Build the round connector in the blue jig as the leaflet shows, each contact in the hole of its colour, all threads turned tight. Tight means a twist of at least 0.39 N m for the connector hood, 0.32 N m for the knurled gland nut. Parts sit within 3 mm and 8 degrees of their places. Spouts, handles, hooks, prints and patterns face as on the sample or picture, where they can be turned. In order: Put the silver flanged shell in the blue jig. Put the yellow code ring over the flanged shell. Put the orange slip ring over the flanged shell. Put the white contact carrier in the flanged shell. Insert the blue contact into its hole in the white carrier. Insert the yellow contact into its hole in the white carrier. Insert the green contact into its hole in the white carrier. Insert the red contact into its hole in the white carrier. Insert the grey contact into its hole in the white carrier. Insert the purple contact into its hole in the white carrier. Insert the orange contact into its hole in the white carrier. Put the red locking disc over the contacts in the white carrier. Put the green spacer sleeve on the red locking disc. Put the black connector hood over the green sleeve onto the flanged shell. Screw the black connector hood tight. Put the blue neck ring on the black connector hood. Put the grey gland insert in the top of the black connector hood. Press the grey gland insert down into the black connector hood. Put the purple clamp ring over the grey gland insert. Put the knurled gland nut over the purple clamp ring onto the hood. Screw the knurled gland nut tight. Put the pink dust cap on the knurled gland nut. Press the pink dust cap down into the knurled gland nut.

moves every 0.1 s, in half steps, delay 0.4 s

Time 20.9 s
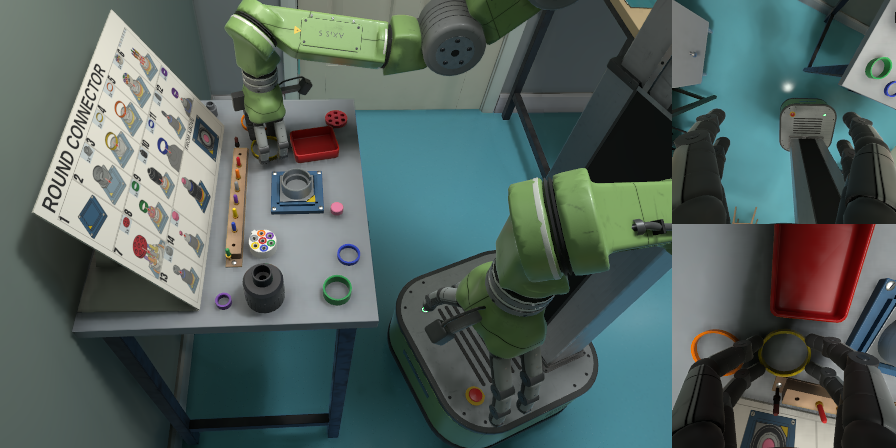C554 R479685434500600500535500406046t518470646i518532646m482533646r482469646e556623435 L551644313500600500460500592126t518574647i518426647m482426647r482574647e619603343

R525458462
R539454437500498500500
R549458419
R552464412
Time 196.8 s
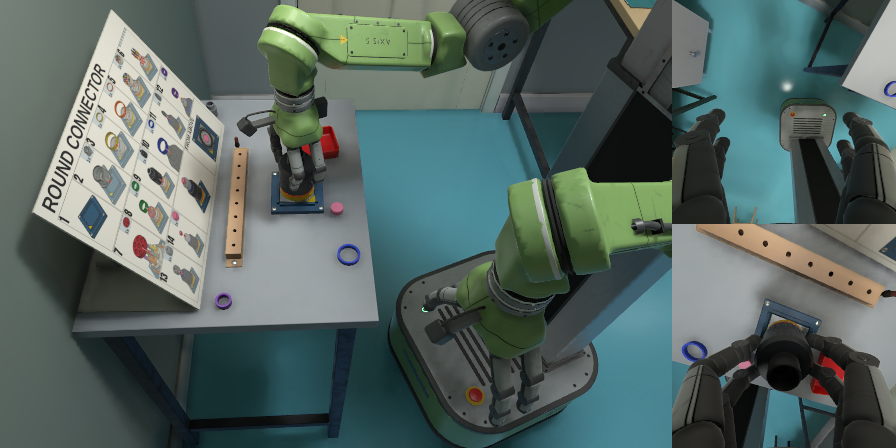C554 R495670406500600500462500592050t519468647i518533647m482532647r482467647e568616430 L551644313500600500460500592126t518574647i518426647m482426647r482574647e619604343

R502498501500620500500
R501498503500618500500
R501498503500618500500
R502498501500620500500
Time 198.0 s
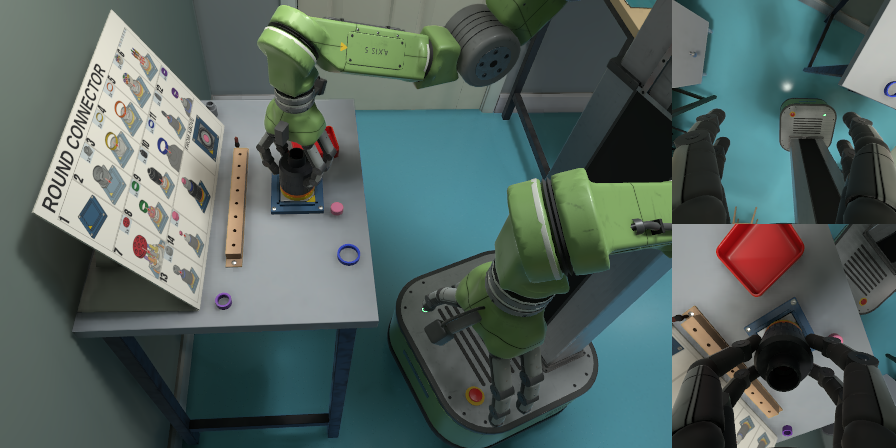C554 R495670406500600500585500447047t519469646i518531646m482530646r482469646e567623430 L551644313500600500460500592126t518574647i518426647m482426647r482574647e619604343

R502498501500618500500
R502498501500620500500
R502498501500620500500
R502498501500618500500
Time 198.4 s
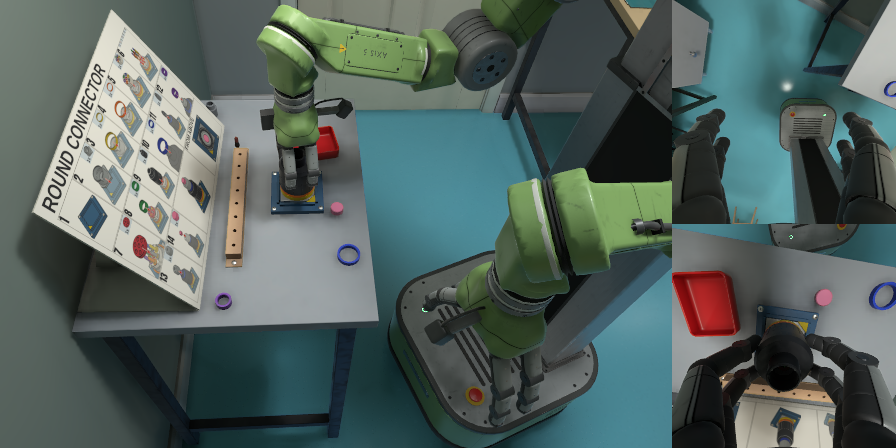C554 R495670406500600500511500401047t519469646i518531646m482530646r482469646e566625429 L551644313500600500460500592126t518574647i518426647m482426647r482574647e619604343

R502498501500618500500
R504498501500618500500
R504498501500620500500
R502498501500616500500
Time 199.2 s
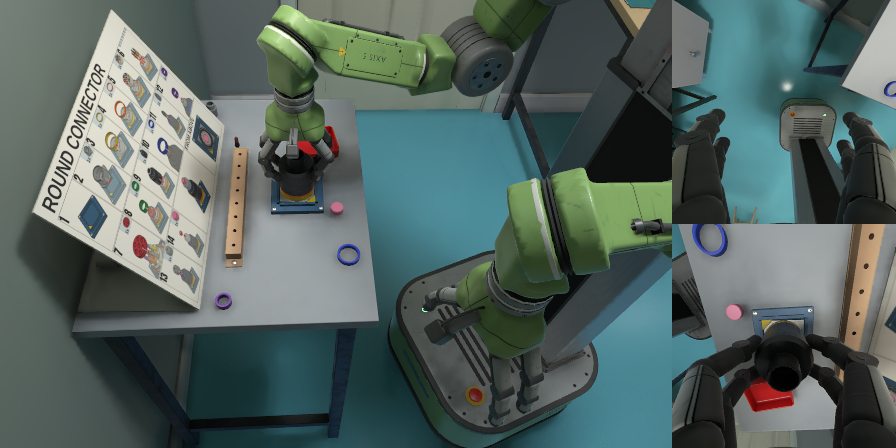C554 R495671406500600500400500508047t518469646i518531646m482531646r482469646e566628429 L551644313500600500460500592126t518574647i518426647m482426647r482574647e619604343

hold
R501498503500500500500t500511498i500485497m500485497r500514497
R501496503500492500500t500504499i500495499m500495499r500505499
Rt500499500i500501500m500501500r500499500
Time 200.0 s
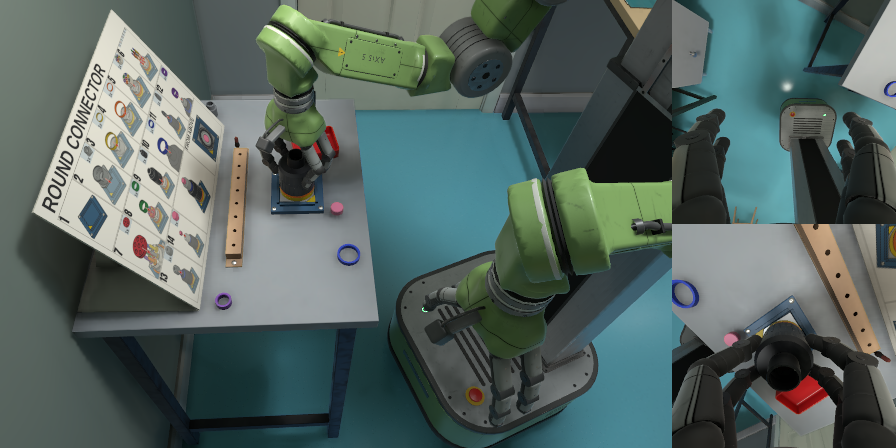C554 R495670406500600500412500548047t519469646i518531646m482531646r482469647e565628429 L551644313500600500460500592126t518574647i518426647m482426647r482574647e619604343

R502462501500470500500m500505500r500494500
R503444499500458500500i500503500
R503432499500450500500r500498500
R509436492500446500500
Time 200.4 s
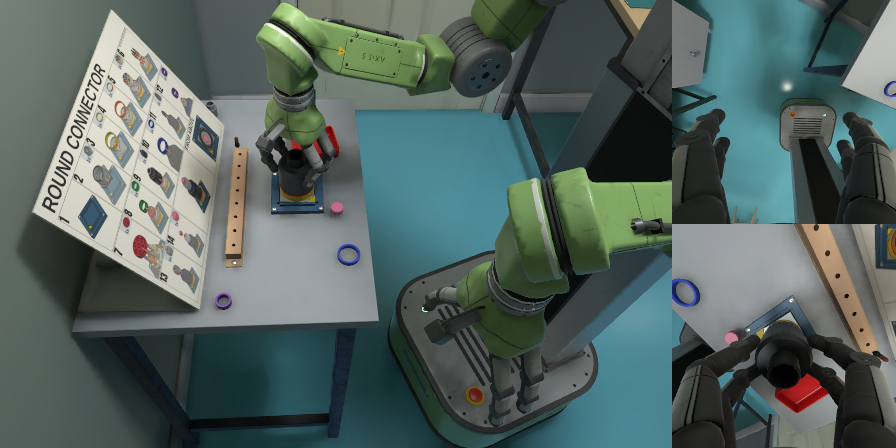C554 R495669406500600500412500548052t519466647i518534646m482533646r482467647e565628429 L551644313500600500460500592126t518574647i518426647m482426647r482574647e619604343

R518450478500440500500
R530478459500436500500
R542514442500436500500
R548542431500436500500
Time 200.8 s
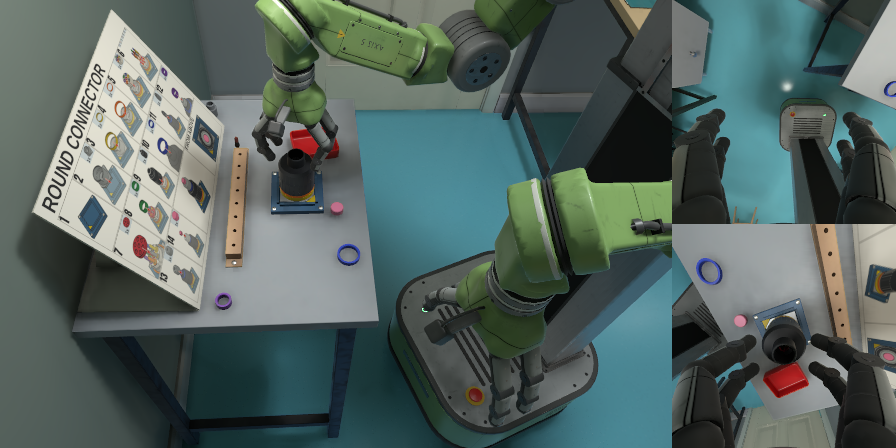C554 R495658406500600500402500521060t519462647i518538646m482538646r482461647e563624428 L551644313500600500460500592126t518574647i518426647m482426647r482574647e619604343

R552556424500436500500
R552562424498436499500
R553564427498436499500
R549562434498442499500
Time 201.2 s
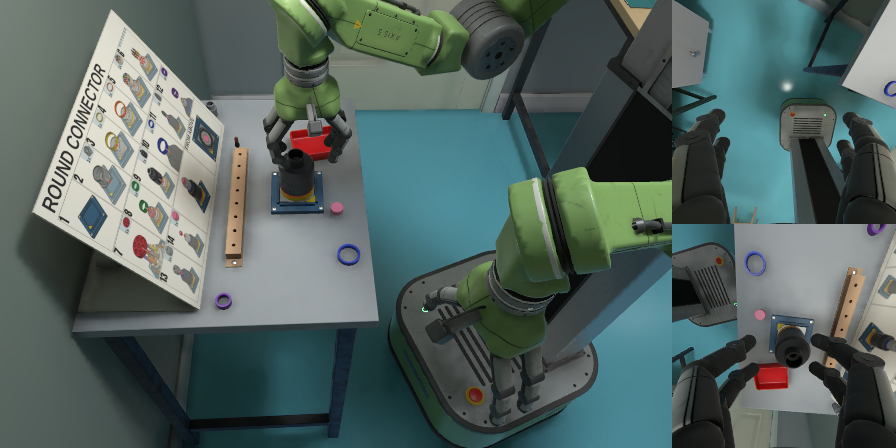C554 R501654398500600500403500475060t519462647i518538646m482538646r482461647e567619427 L552644313500600500460500592126t518574647i518426647m482426647r482574647e619604343

R541562446498454499500
R526554464497470501500
R514542483497486501500
R506526496
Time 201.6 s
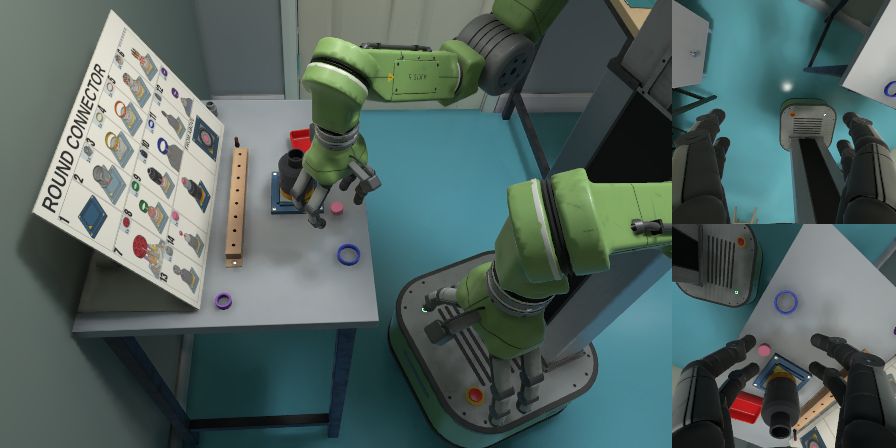C554 R512667381500600501426501432060t519462647i518538646m482538646r482461647e572625425 L551644313500600500460500592126t518574647i518426647m482426647r482574647e619604343

R502512501
hold
hold
hold
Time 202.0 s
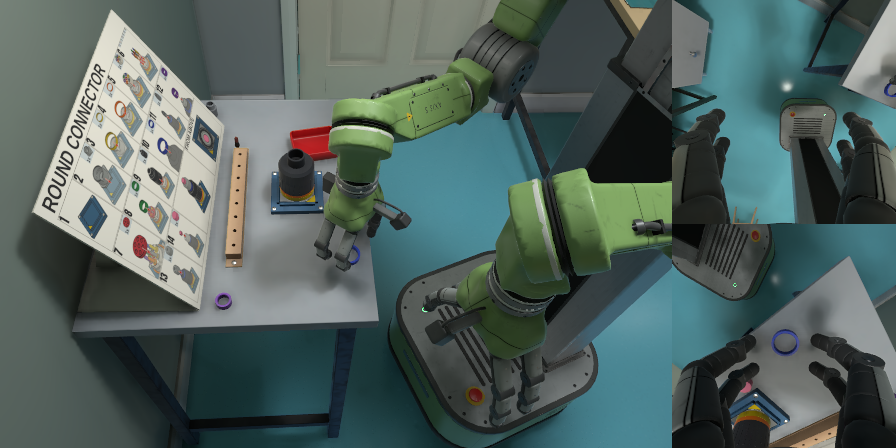C554 R518679373500600501445500416060t519462647i518538646m482538646r482461647e574627424 L551644313500600500460500592126t518574647i518426647m482426647r482574647e619604343

hold
R500508500t500506500i500494500m500495500r500506500
R501518498t500511500i500489500m500489500r500511500
R501520498t500512500i500488500m500488500r500512500
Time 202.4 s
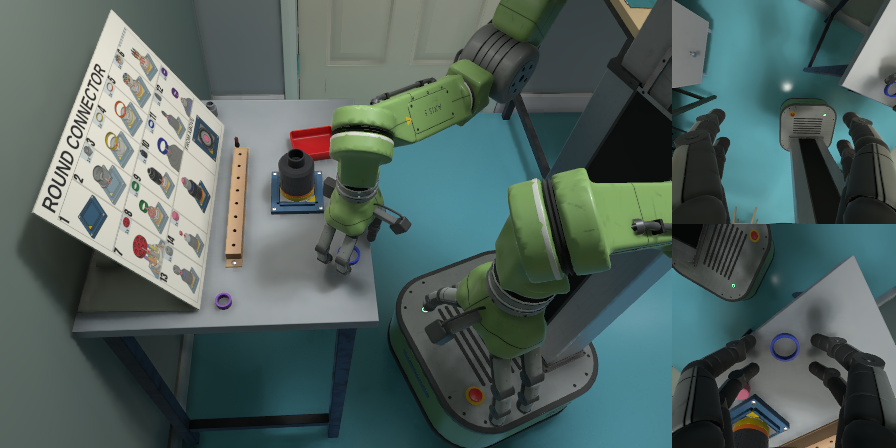C554 R518681373500600500445500416060t519462647i518538646m482538646r482461647e574628425 L551644313500600500460500592126t518574647i518426647m482426647r482574647e619604343

R500516500t500503499i500495499m500495499r500505499
R501510503t500515496i500479494m500479494r500522494
Rt500503500i500497500m500497500r500504500
Rt500511497i500485496m500485496r500515496
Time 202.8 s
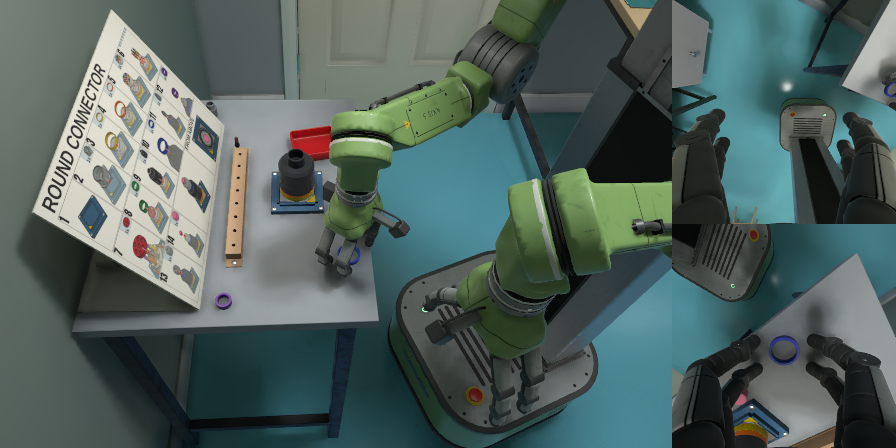C554 R518683372500600500445500416047t519469647i518532647m482532647r482468647e574628425 L551644313500600500460500592126t518574647i518426647m482426647r482574647e619604343

Rt500496502i500506503m500506503r500494503
Rt499495502r500494502
Rt499496502i500503502m500504502r500496502
Rt500502500i500495499m500495499r500504499
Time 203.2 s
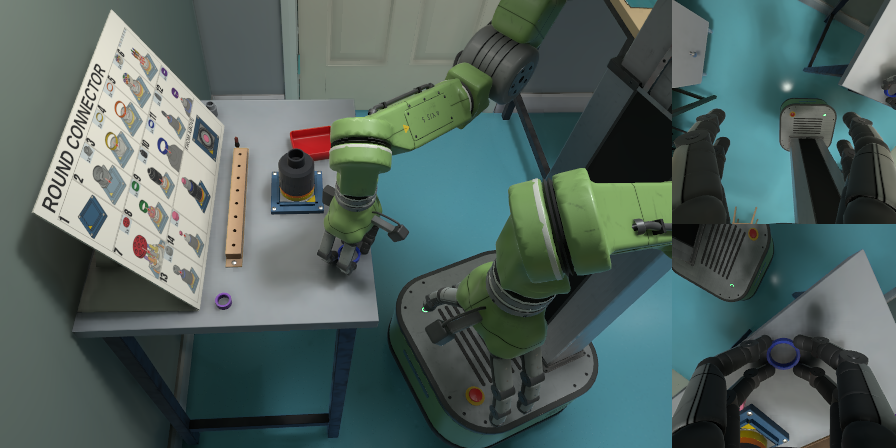C554 R518685372500600500445500416024t519479645i518519645m482519644r482481645e574628425 L552644313500600500460500592126t518574647i518426647m482426647r482574647e619604343

Rt500506498i500491497m500490497r500510497
hold
Rt500505499i500493498m500493498
Rm500495499
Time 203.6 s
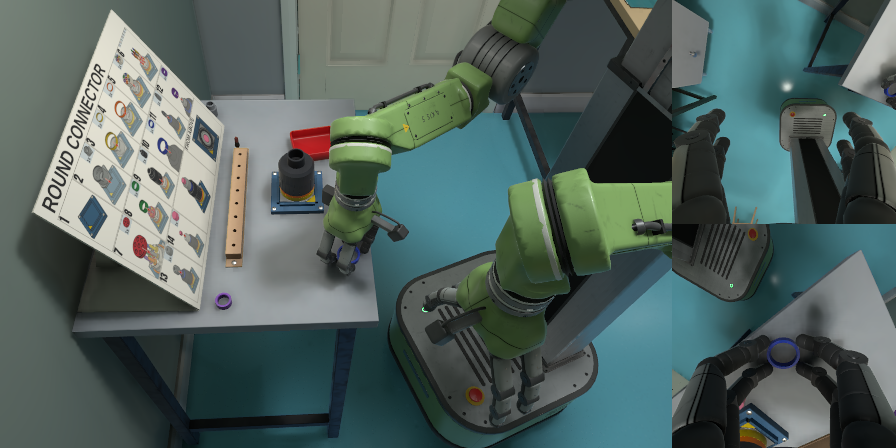C554 R518685372500600500445500416028t518477646i518521646m482522646r482478646e574628425 L552644313500600500460500592126t518574647i518426647m482426647r482574647e619604343

hold
Rt500503499i500496499m500496499r500505499
R502500501t500501500i500499500m500499500r500502500
R502498501t500499500i500501500m500501500r500499500
Rt500498500i500501500r500499500
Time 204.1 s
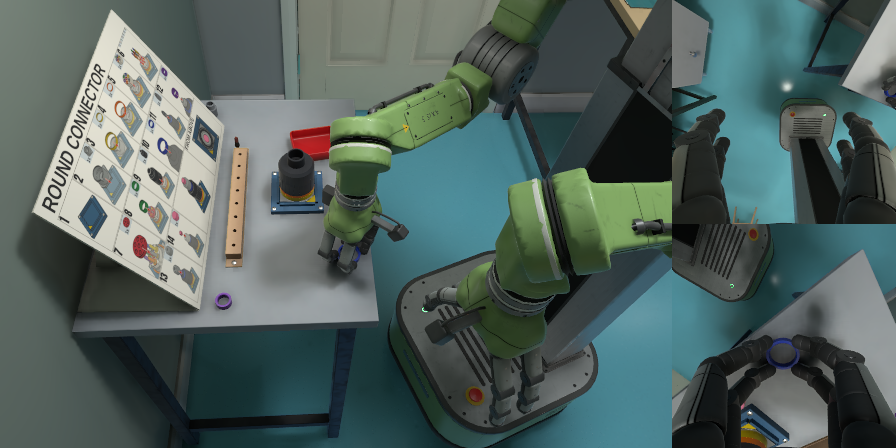C554 R518685372500600500445500416020t518481645i518516645m482516645r482482645e574628425 L551644313500600500460500592126t518574647i518426647m482426647r482574647e619604343

Ri500501500m500501500r500499500
R500496500
R500492500500498500500
R502482501500492500500
R501476503500486500500t500501499i500500499r500500499
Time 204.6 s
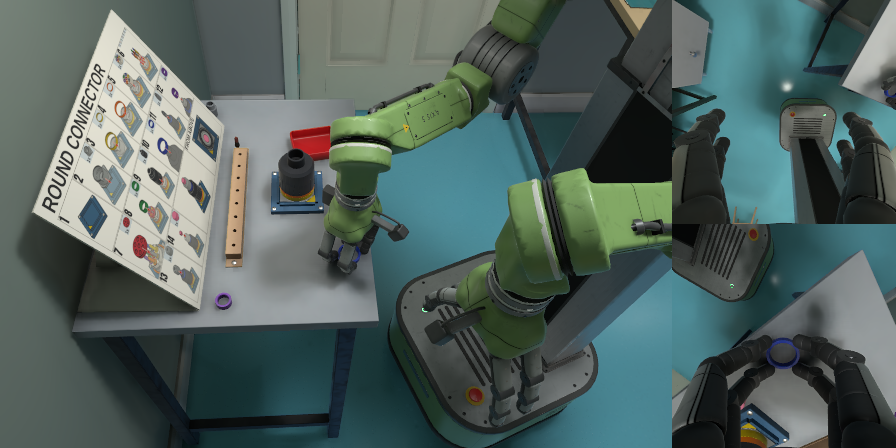C554 R518685372500600500445500416022t518480645i518518645m482517645r482481645e574628425 L551644313500600500460500592126t518574647i518426647m482426647r482574647e619604343

R501480503500482500500t500501500
R500490500500482500500
hold
R502500501500496500500
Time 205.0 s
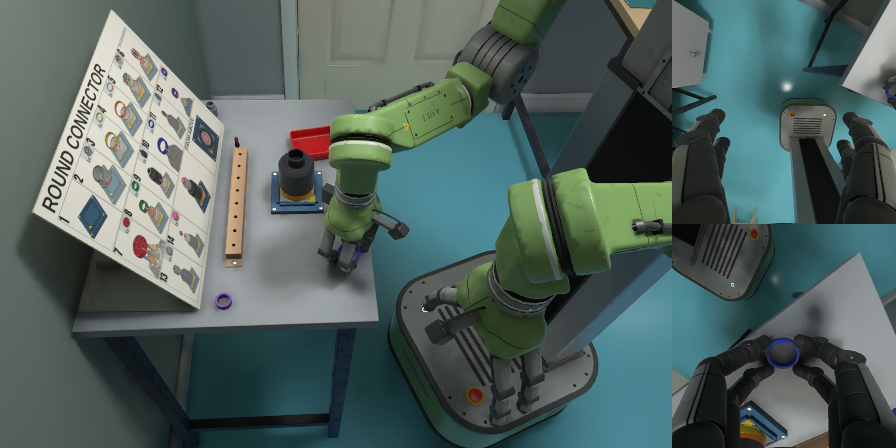C554 R518683372500600500447500415024t518479645i518518645m482518645r482480645e574628425 L551644313500600500460500592126t518574647i518426647m482426647r482574647e619604343

hold
hold
hold
R494490506500498500500
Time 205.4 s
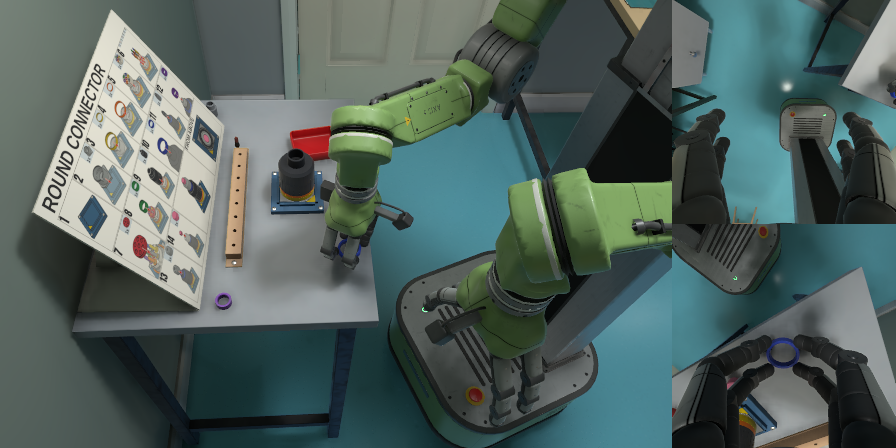C554 R518681372500600500457500410023t518479645i518518644m482518645r482480644e574627424 L551644313500600500460500592126t518574647i518426647m482426647r482574647e619604343

R486484510500496500500
R487494508500496500500
R494510506500496500500
R499510504500496500500
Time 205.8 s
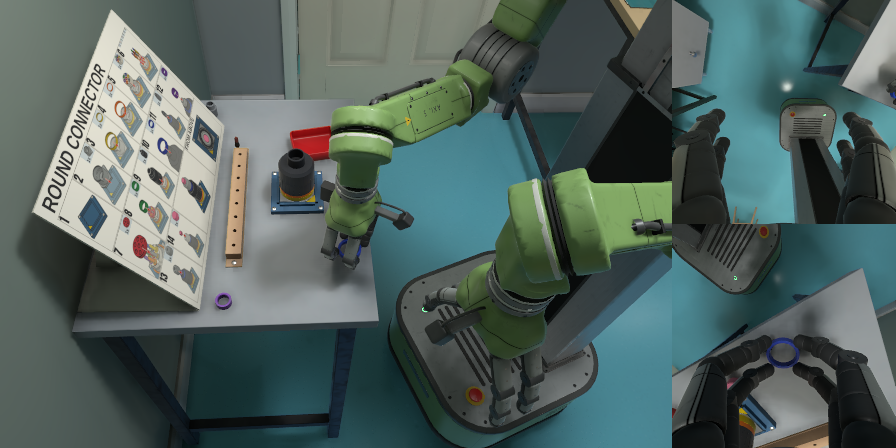C554 R518681372500600500458500409023t518479645i518518644m482518645r482480644e574627424 L551644313500600500460500592126t518574647i518426647m482426647r482574647e619604343

R500504500
hold
hold
hold
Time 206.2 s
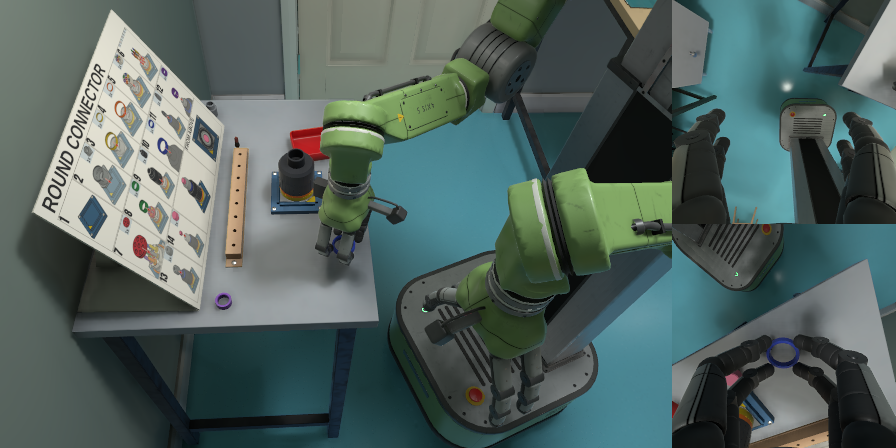C554 R515681374500600500461500408023t518479645i518518644m482518645r482480644e573627424 L551644313500600500460500592126t518574647i518426647m482426647r482574647e619604343

R492490504500498500500
R485484508500496500500
R485494506500494500500
R492508504500494500500
R499510502
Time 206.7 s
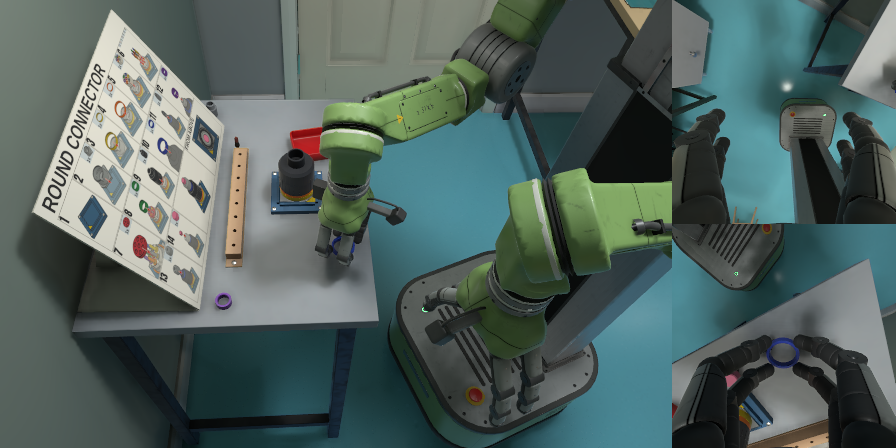C554 R515681374500600500461500408023t518479645i518518644m482518645r482480644e573627424 L551644313500600500460500592126t518574647i518426647m482426647r482574647e619604343

R502504501
hold
hold
hold
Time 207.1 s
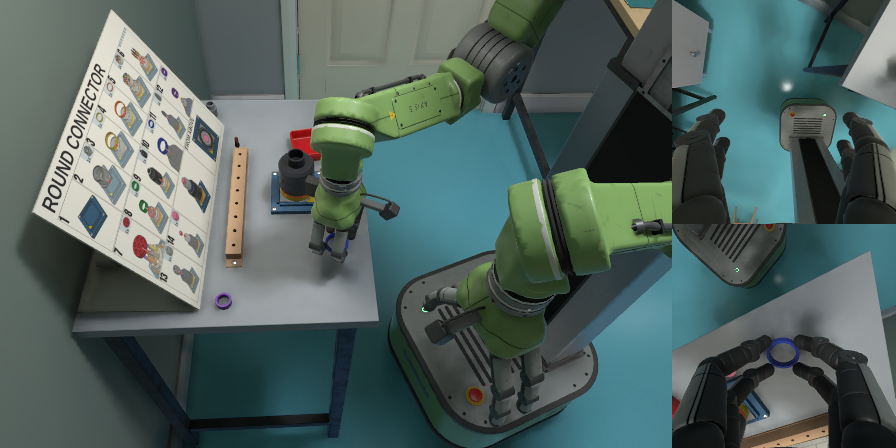C554 R512680374500600500465500406023t518479645i518518644m482518645r482480644e571627423 L551644313500600500460500592126t518574647i518426647m482426647r482574647e619604343

R492490506
R485484508500502500500
R487494506500504500500
R494508504500504500500
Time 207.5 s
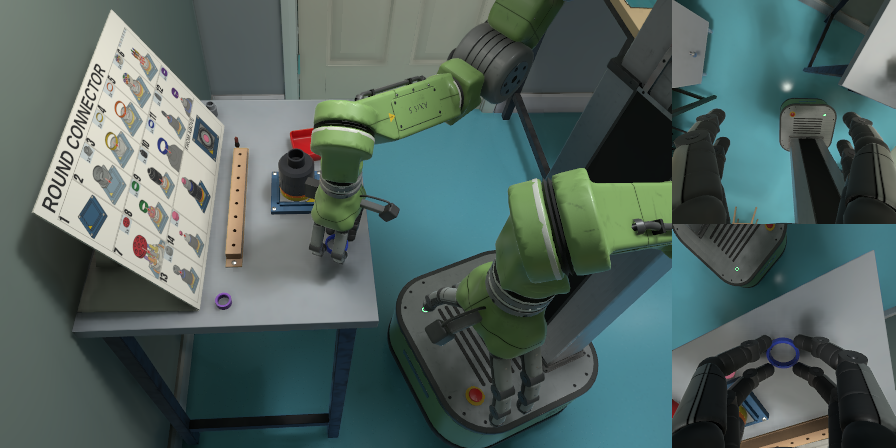C554 R512681374500600500465500406023t518479645i518518644m482518645r482480644e571627423 L551644313500600500460500592126t518574647i518426647m482426647r482574647e619604343

R499510504
R501504503
R502502501
hold
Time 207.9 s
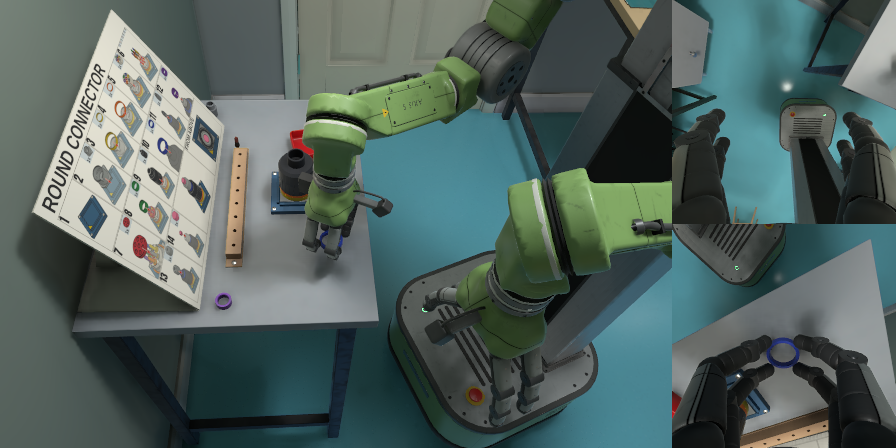C554 R510680375500600500463500407023t518479645i518518644m482518645r482480644e570626423 L551644313500600500460500592126t518574647i518426647m482426647r482574647e619604343

hold
hold
R492490504500502500500
R485484506
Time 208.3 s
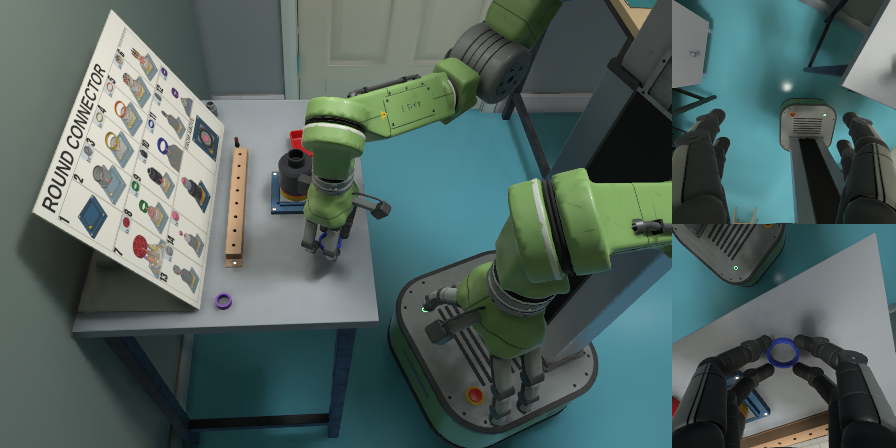C554 R510681376500600500463500407023t518479645i518518644m482518645r482480644e570626423 L551644313500600500460500592126t518574647i518426647m482426647r482574647e619604343

R486494504499504502500
R493508502
R497508501
hold
R502500501
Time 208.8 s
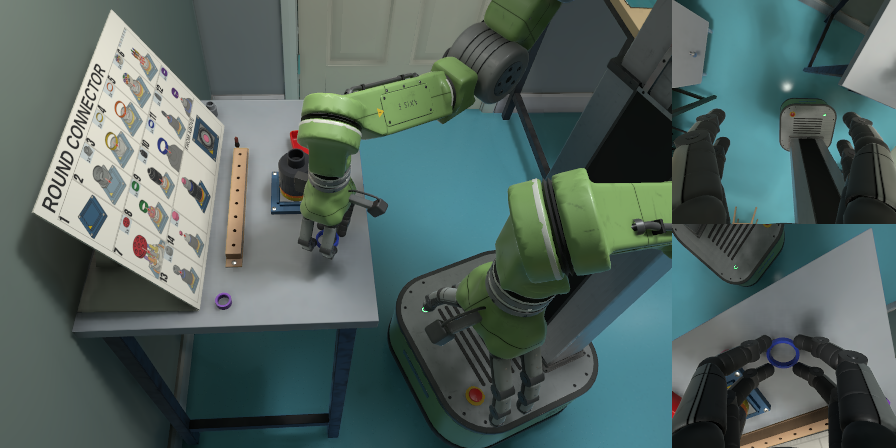C554 R508679376500600500462500407023t518479645i518518644m482518645r482480644e569626423 L551644313500600500460500592126t518574647i518426647m482426647r482574647e619604343

hold
hold
hold
R501496503
R501492503
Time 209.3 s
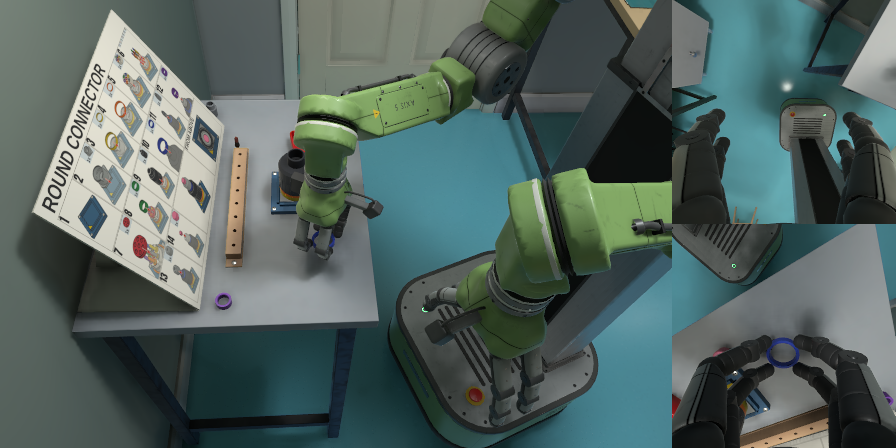C554 R507681376500600500461500408023t518479645i518518644m482518645r482480644e568626423 L551644313500600500460500592126t518574647i518426647m482426647r482574647e619604343

R502488501
R502484501
R501474503
R498462508
R492444525
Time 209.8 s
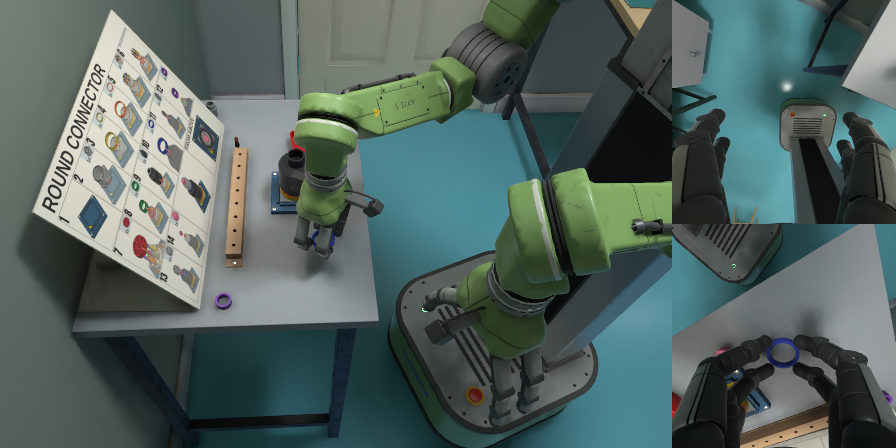C554 R507680376500600500461500408023t518479645i518518644m482518645r482480644e568626423 L551644313500600500460500592126t518574647i518426647m482426647r482574647e619604343

R484428543501498498500
R473428563
R468436578
R467442582502498501500
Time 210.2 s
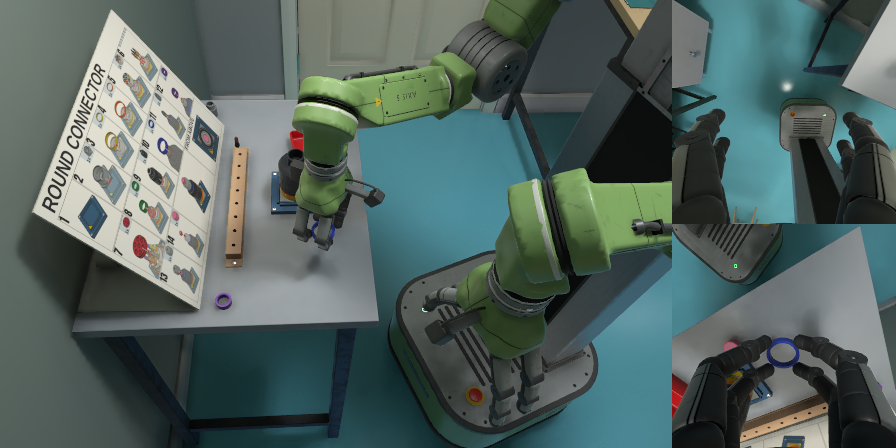C554 R506673377500600500461499408023t518479645i518518644m482518645r482480644e568625422 L551644313500600500460500592126t518574647i518426647m482426647r482574647e619604343

R468450580
R473472569
R478494554503498499500
R488512532
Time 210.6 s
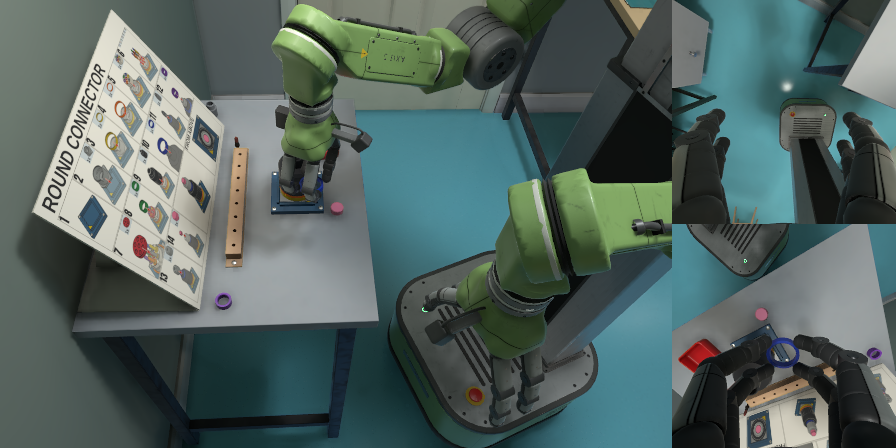C554 R500659391500600499462499408023t518479645i518518644m482518645r482480644e566621425 L551644313500600500460500592126t518574647i518426647m482426647r482574647e619604343

R495522515
R500518506
R502506501
hold
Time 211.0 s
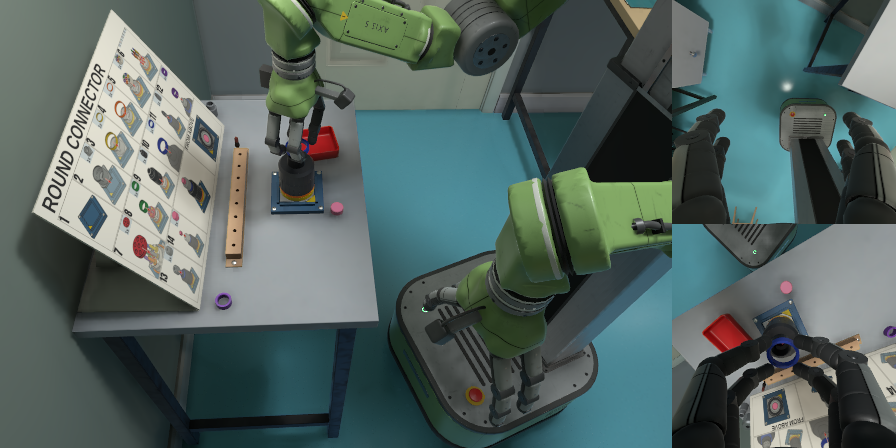C554 R495654405500600500463500407023t518479645i518518644m482518645r482480644e564617428 L551644313500600500460500592126t518574647i518426647m482426647r482574647e619604343

hold
hold
R503502499505500504500
R503502497508500507500
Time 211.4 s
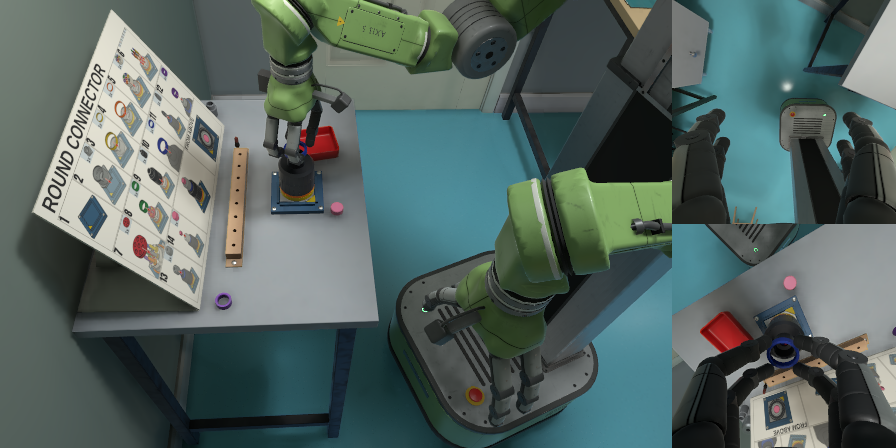C554 R494657406500600500463500407023t518479645i518518644m482518645r482480644e564619429 L551644313500600500460500592126t518574647i518426647m482426647r482574647e619604343

R503504497506500506500
R503508499
R502516501
R502524501
R502522501
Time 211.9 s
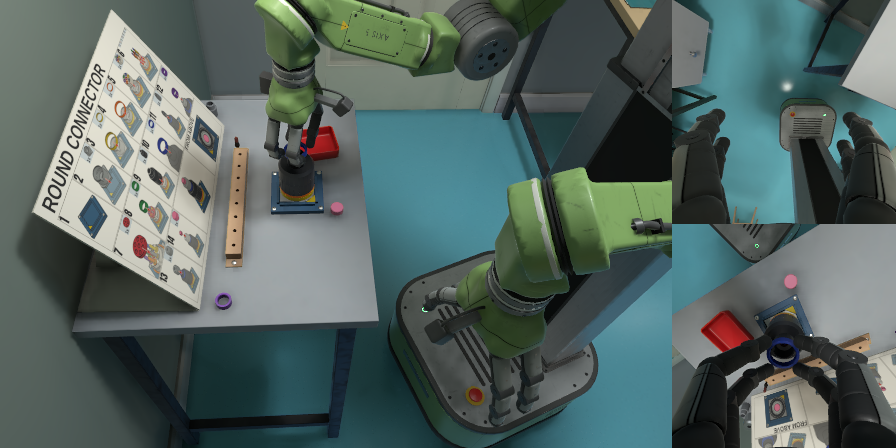C554 R494658405498600504463503407023t518479645i518518644m482518645r482480644e565619428 L551644313500600500460500592126t518574647i518426647m482426647r482574647e619604343

R502518501
R502510501
hold
hold
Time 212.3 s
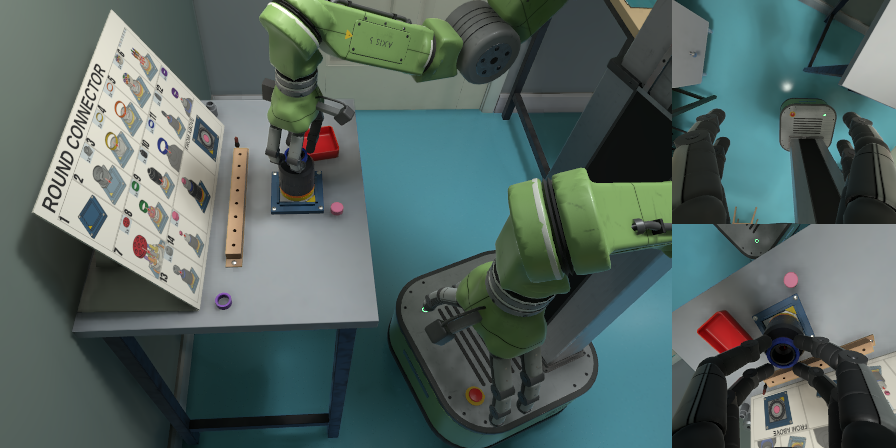C554 R494661405497600505463503407023t518479645i518518644m482518645r482480644e566621428 L551644313500600500460500592126t518574647i518426647m482426647r482574647e619604343

Rt500495500i500507501m500507500r500494501
Rt500492501i500511503m500509501r500493502
Rt500490501i500514503m500509501r500493502
R502500501i500515503m500508501r500495501
